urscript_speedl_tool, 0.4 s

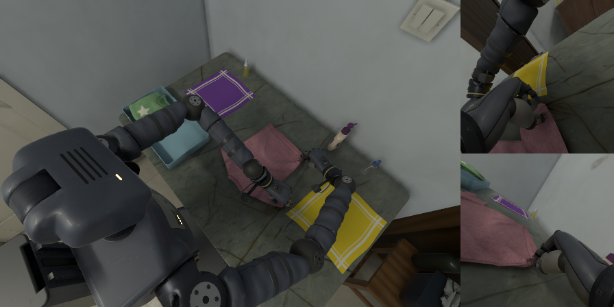R 312 850 393, -26 86 44, -27 -50 82, 0, tips 13 42 125, 17 52 126, 6 45 62, -10 43 56, -22 41 51. L 191 854 188, 22 97 -13, -83 26 49, 15, tips 15 -26 124, 15 -68 125, 6 -44 74, -10 -40 66, -22 -39 60. Base. Camera 876, -2 90 44, 100 2 0

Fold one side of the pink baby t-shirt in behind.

speedl(in_tool([0.000, 0.000, 0.000, 0.00, 0.00, 0.00]), a=5) # right
rq_move(255) # right
set_thumb([0.000, 0.000, 0.000]) # right
set_index([0.000, 0.000, 0.000]) # right
set_middle([0.000, 0.000, 0.000]) # right
set_ring([0.000, 0.000, 0.000]) # right
set_little([0.000, 0.000, 0.000]) # right
speedl(in_tool([-0.003, -0.007, 0.008, -0.37, 0.01, -0.02]), a=5) # left
rq_move(214) # left
set_thumb([0.000, 0.000, 0.000]) # left
set_index([0.000, 0.000, 0.000]) # left
set_middle([0.000, 0.000, 0.000]) # left
set_ring([0.000, 0.000, 0.000]) # left
set_little([0.000, 0.000, 0.000]) # left
set_base([0.000, 0.000, 0.000])
